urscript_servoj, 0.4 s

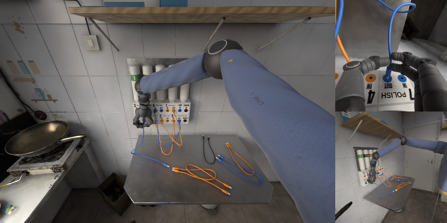R joints 110 -9 -125 72 -48 26 74, 854 291 199, 9 17 -98, -26 96 14, 0, tips 0 -14 159, 15 8 160, -15 9 159. Torso joints 713. Base. Head 7 31. Camera 148 11 772, 85 11 -52, 13 -99 0
servoj([1.9278, -0.1631, -2.1752, 1.2526, -0.8310, 0.4544, 1.2979])
rq_move(255)
set_thumb([0.000, -0.014, 0.159])
set_index([0.015, 0.008, 0.160])
set_middle([-0.015, 0.009, 0.159])
set_torso([0.713])
set_base([0.000, 0.000, 0.0000])
set_head([0.1303, 0.5368])

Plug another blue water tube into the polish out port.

servoj([1.9265, -0.1668, -2.1781, 1.2358, -0.8328, 0.4641, 1.2886])
set_thumb([0.000, -0.009, 0.157])
set_index([0.015, 0.005, 0.159])
set_middle([-0.015, 0.007, 0.159])
set_base([0.000, 0.000, -0.0003])
set_head([0.1290, 0.5379])
